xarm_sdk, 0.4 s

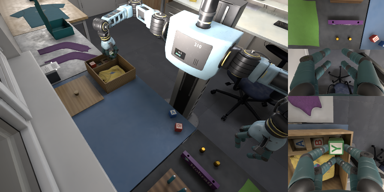R 250 -464 93, -20 2 -98, -97 10 20, 28, tips 19 -22 131, 19 23 131, -19 5 130, -19 -5 130. L 348 406 222, 1 0 -100, -11 -99 0, 26, tips 19 21 131, 19 -21 131, -19 -21 131, -19 21 131. Base. Camera 741 259 716, -48 -41 -78, -69 73 4
right.set_servo_cartesian([250.2, -464.2, 93.0, 168.3, -0.1, -95.7])
right.set_gripper_position(213)
right.move_thumb(18.6, -21.6, 130.7)
right.move_index(18.6, 22.6, 130.9)
right.move_middle(-18.6, 5.1, 129.9)
right.move_ring(-18.6, -5.3, 130.1)
left.set_servo_cartesian([348.2, 405.5, 222.4, 179.9, -0.4, -6.4])
left.set_gripper_position(196)
left.move_thumb(18.6, 21.0, 131.0)
left.move_index(18.6, -21.0, 131.4)
left.move_middle(-18.6, -20.9, 131.3)
left.move_ring(-18.6, 20.9, 131.1)
base.move(0.0, 0.0, 0.0)

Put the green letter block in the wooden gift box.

right.set_servo_cartesian([249.9, -463.9, 86.5, 168.3, -0.1, -95.7])
right.set_gripper_position(99)
right.move_thumb(18.6, -7.6, 126.7)
right.move_index(18.6, -2.4, 120.9)
right.move_middle(-18.6, -14.4, 118.3)
right.move_ring(-18.6, 14.2, 118.5)
left.set_servo_cartesian([347.9, 405.6, 222.4, 179.8, -0.4, -6.4])
left.move_thumb(18.6, 20.4, 131.3)
left.move_index(18.6, -21.1, 131.7)
left.move_middle(-18.6, -21.2, 131.5)
left.move_ring(-18.6, 21.5, 131.3)
base.move(0.2, 0.0, 0.0)
